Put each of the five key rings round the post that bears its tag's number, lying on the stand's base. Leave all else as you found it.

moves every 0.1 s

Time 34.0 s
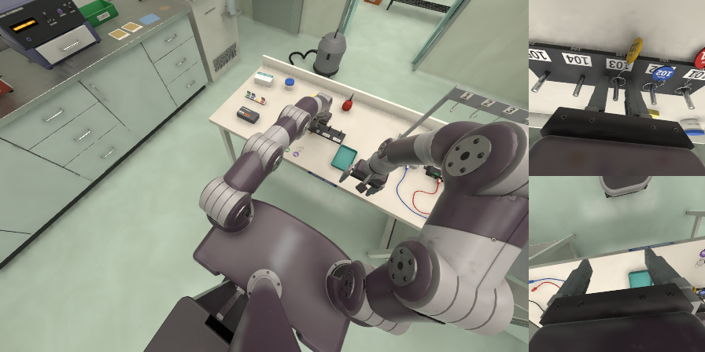C564 R583656314500600500416500554094e567545273 L573685418524592532421500561032e520606348

L499477498
L492469495499499501500
L482470490497499503500
L467478482493498505500
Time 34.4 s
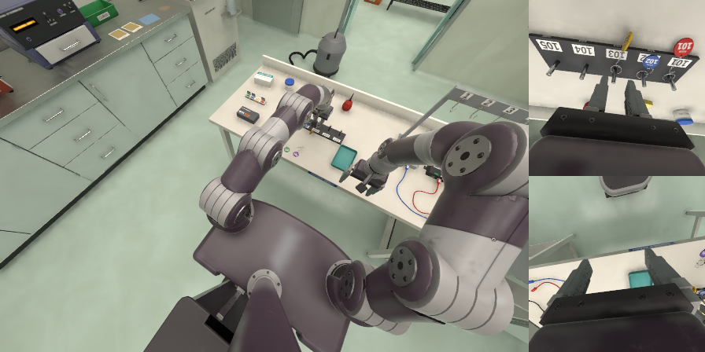C564 R583656314500600500416500554094e567545273 L569673416522593530420500560032e519594347

L452492475489497508500
L445500471487496509500
L444502471487495509500
L444503471486495509500
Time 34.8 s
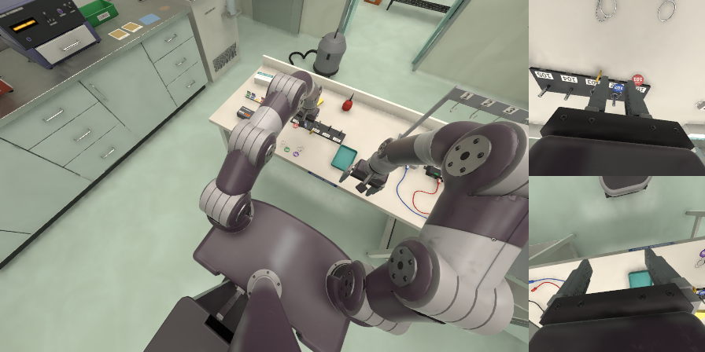C564 R583656314500600500416500554094e567545273 L547673405510598515416500555032e511580347

L445505471486496509500
L450511473489497507500
Re500501500 L458517477491498505500e487495507
L471518484
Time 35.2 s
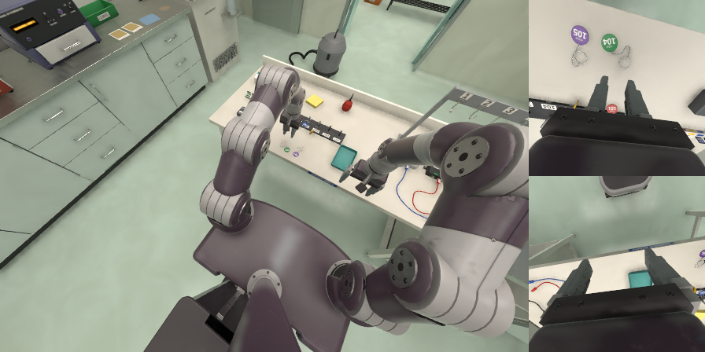C564 R583656314500600500416500554094e567546273 L528679396501600501414500552032e504576348

L482515490497499502500
L492509495
L497502498
hold
hold
